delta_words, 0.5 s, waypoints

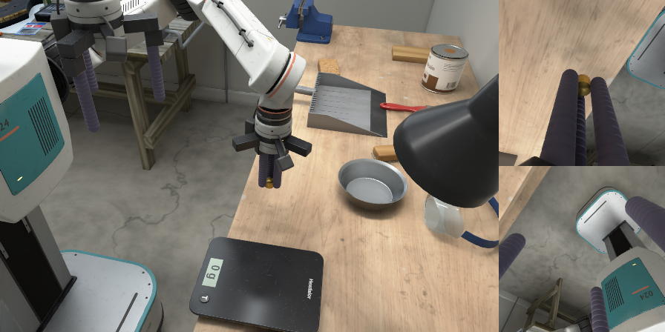R -201 326 543, 0 100 0, -23 0 -97, 116. L 46 567 633, -1 100 0, -91 -1 -41, 17. Camera 644, 0 64 77, 100 -1 0

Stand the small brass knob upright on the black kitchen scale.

R near 1 tipaway 0 L left 17 down 2 near 146 cw 1 tipright 1 close 6
